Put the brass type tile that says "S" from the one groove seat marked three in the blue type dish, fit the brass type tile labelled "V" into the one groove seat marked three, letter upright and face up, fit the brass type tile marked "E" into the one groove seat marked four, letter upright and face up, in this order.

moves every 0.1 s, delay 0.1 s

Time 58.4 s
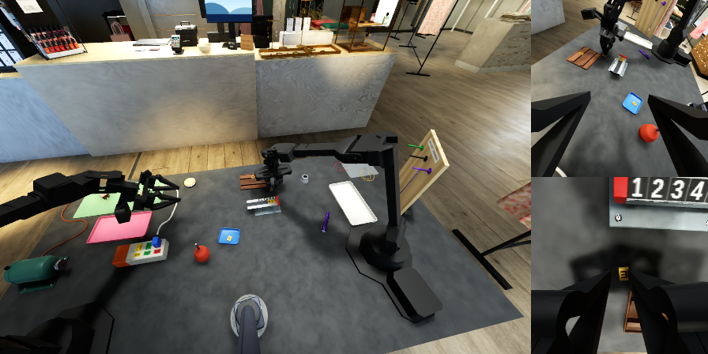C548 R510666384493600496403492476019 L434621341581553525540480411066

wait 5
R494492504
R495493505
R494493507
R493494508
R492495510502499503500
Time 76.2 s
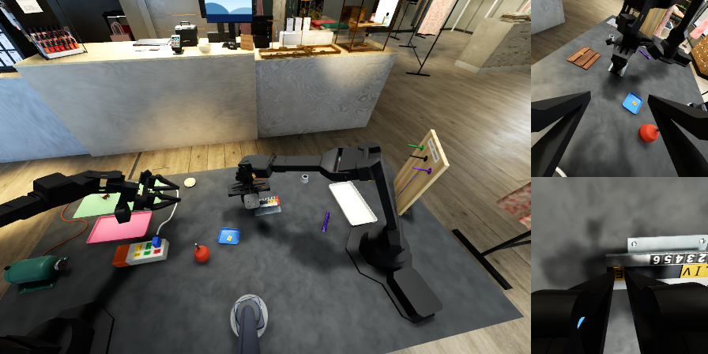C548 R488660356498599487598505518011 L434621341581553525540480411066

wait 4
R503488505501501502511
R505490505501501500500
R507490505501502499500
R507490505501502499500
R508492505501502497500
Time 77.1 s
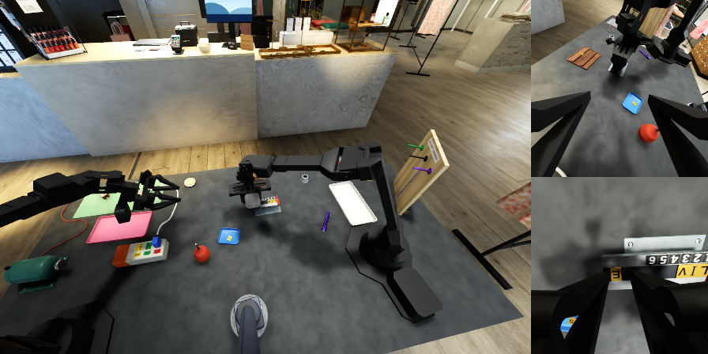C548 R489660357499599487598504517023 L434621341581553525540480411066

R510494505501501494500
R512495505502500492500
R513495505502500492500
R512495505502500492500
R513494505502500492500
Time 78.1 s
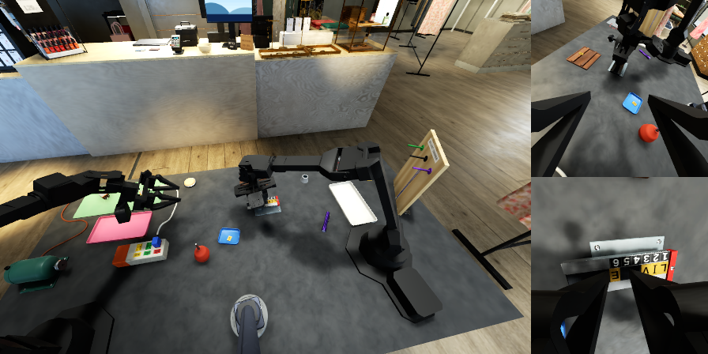C548 R499659358517598489597485517022 L434621341581553525540480411066

R513491506
R513491505
R513491505
R512491505
R510492505501501502500
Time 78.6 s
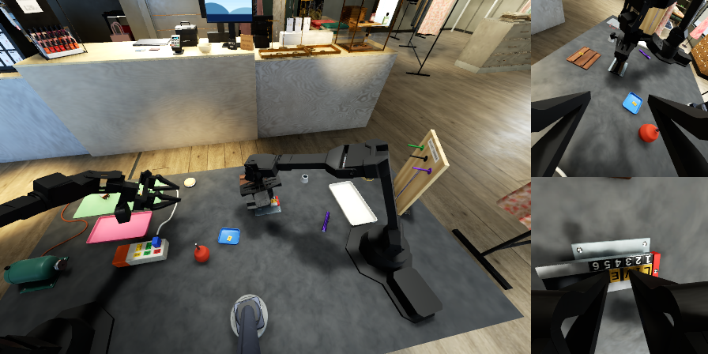C548 R503659359518598490597484517022 L434621341581553525540480411066

R505493503
R501493503
R495489501501501501500
R491485499501501502500
R488484499
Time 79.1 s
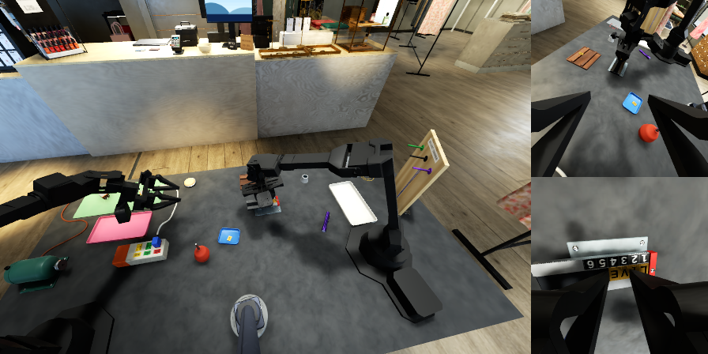C548 R505659359517598490597485517023 L434621341581553525540480411066

R488485500
hold
R492490500
hold
hold
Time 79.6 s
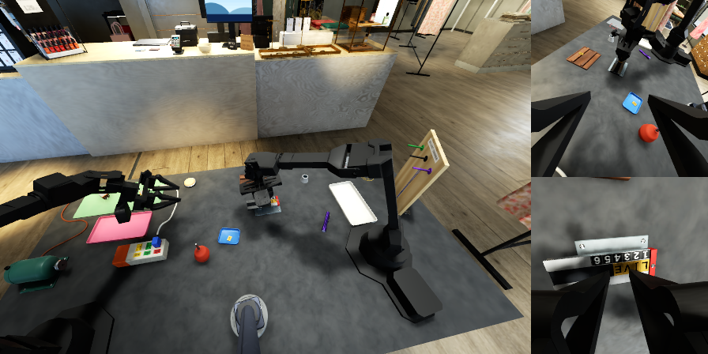C548 R503657359517598489597485517022 L434621341581553525540480411066

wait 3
R494484501501499503540
R495475501501499504540
R499464499501499503540
R504454496500498502500
R514446491498497499500
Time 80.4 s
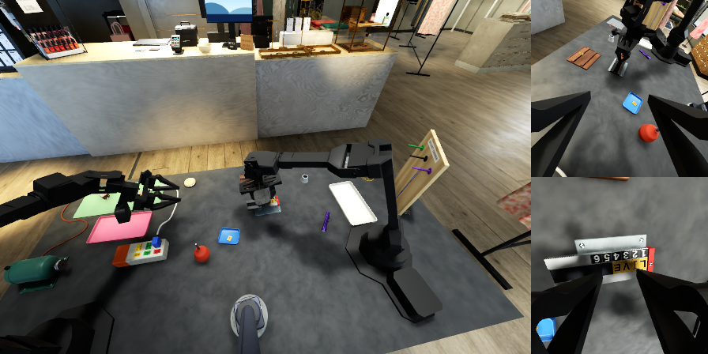C548 R503655358518598489597484517044 L434621341581553525540480411066

R523444486496497495500
R532446483494497491500
R536449481493497489500
R531457484494497490500
R523465487495498493500
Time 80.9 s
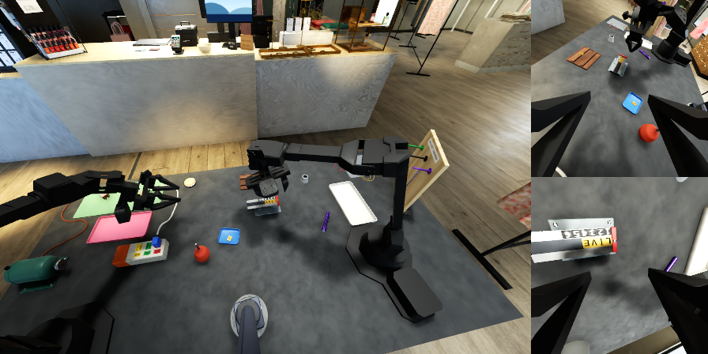C548 R514640353530594482594474521066 L434621341581553525540480411066

R514475492
hold
hold
hold
hold
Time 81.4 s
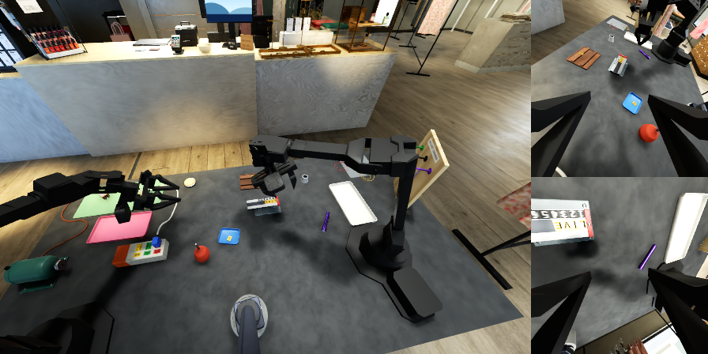C548 R520634350539590478591467524066 L434621341581553525540480411066

hold
hold
hold
hold
hold
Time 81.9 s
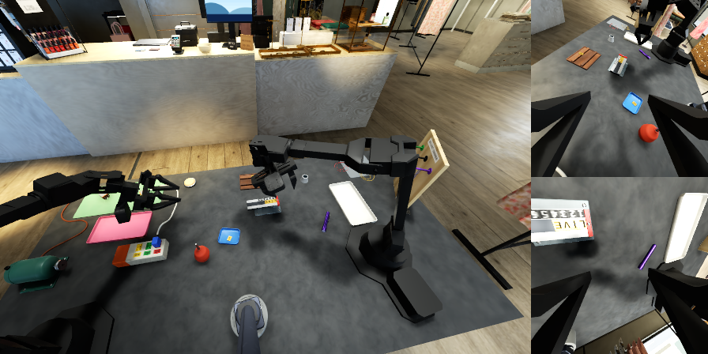C548 R520634350539590478591467524066 L434621341581553525540480411066

hold
hold
hold
hold
hold
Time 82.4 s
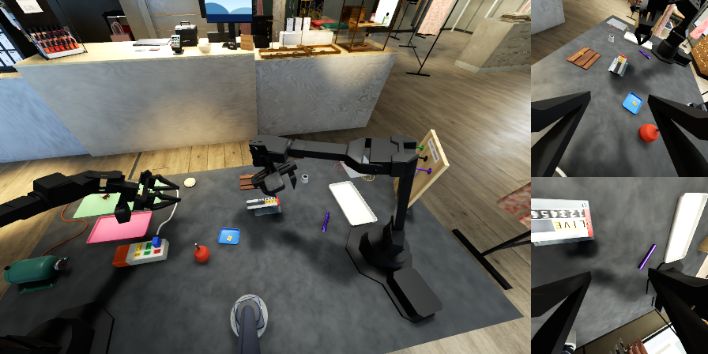C548 R520634350539590478591467524066 L434621341581553525540480411066

done
